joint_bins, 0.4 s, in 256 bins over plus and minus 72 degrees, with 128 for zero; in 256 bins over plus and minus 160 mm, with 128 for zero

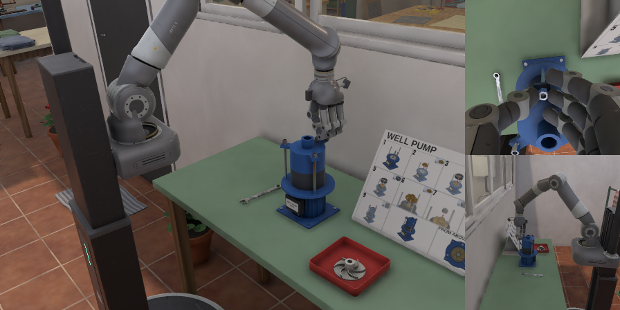R joints 5 34 -23 96 0 62 41, 585 -222 263, 0 0 -100, -5 -100 0, 10, tips 0 -17 175, 30 12 177, 0 17 178, -30 12 177. Torso joints 840. Camera -330 -1245 891, 44 78 -45, 85 -53 -8

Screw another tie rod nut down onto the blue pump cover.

115 132 110 128 141 131 199 0 128 128 128 128 128 128 128 128 128 128 128 128 129
